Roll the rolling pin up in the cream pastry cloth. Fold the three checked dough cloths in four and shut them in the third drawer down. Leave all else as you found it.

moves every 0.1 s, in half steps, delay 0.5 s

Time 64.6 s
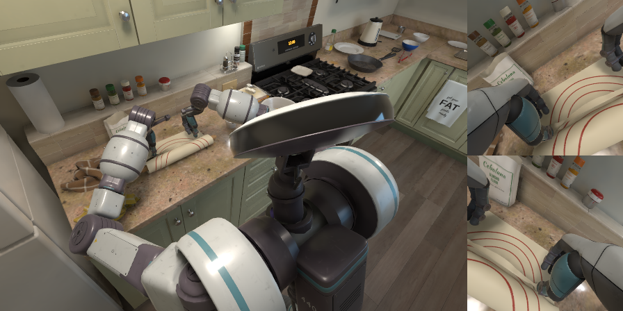C545 R452703496513598485437520575027t521534653i530582654m506582655e574664463 L409705459513598485563480425028t521466654i530418655m506418654e402679339

R501462497506500506500 L502464496507500505500
R504462495508500507500e517484506 L504460495508500507500
R508466493508500507500 L507464492508500507500
R509468492507500505500 L508468491507500505500
R507476492505500504500 L507476492505500504500
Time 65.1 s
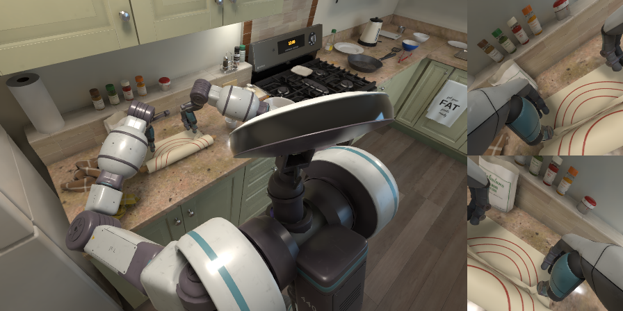C545 R451696497511599488437516576027t521534653i530582654m506582655e574662464 L408698460511599487564483425028t521466654i530418655m506418654e400676340

R505484493504500502500 L504484495502500503500
L503492498
R500496500501500502500
L500500500500500500500
hold
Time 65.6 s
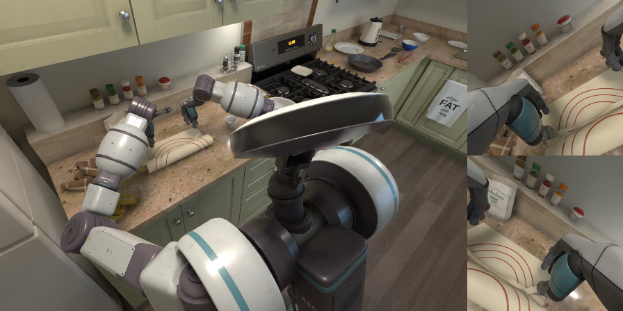C545 R453687496505600494436508577027t521534653i530582654m506582655e579659465 L409689459505600494564492424028t521466654i530418655m506418654e398674338

hold
Rt518507500i501514502m499506502
Rt548528491i503549497m499535506
Rt562551472i505571484m499575495
Rt546568453i507576466m501589477
Rt506571445i504545473m501572466
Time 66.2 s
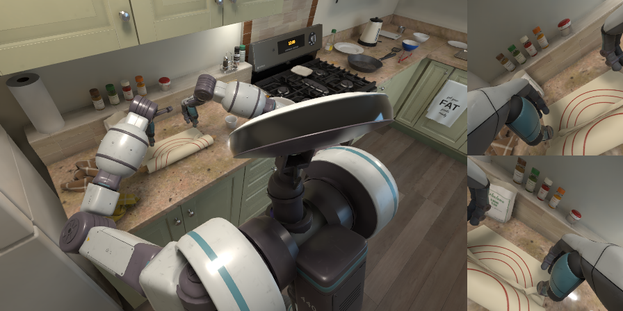C545 R453686496504600495436506577027t521534653i530582654m506582655e580659465 L410688459504600495564493424028t521466654i530418655m506418654e398674338

Rt487548462i503521483m501537473
Rt489522481i501508492m500514486
Rt491507496i501506493
R502502499 L499500498
R502506492503500501500t495501502 L495500496500502500500
